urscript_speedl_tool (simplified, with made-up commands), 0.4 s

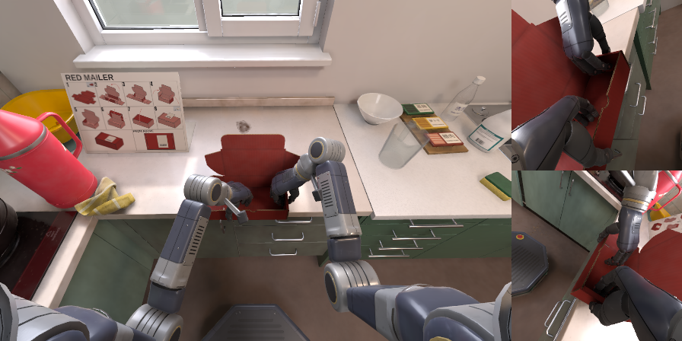R 98 622 357, 17 99 -1, -98 17 4, 4, tips 15 39 123, 21 57 124, 4 59 124, -12 60 120, -28 58 110. L -58 645 339, -11 99 -6, -65 -12 -75, 62, tips 17 -7 124, 19 -84 124, 4 -82 125, -12 -79 121, -27 -80 109. Base. Head 0 52. Camera 1467, 0 79 61, 100 0 0

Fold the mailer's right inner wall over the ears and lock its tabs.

right: speedl(in_tool([0.000, 0.000, 0.000, 0.00, 0.00, 0.00]), a=5)
right: rq_move(255)
right: set_thumb([0.001, 0.012, -0.009])
right: set_index([-0.001, -0.009, -0.004])
right: set_middle([-0.001, -0.004, -0.001])
right: set_ring([0.000, -0.006, 0.001])
right: set_little([-0.001, -0.006, -0.002])
left: speedl(in_tool([0.000, 0.000, 0.000, 0.00, 0.00, 0.00]), a=5)
left: rq_move(131)
left: set_thumb([0.000, 0.004, 0.000])
left: set_index([0.000, 0.000, 0.000])
left: set_middle([0.000, 0.000, 0.000])
left: set_ring([0.000, 0.000, 0.000])
left: set_little([0.000, 0.000, 0.000])
set_base([0.000, 0.000, 0.000])
set_head([0.00, 0.00])
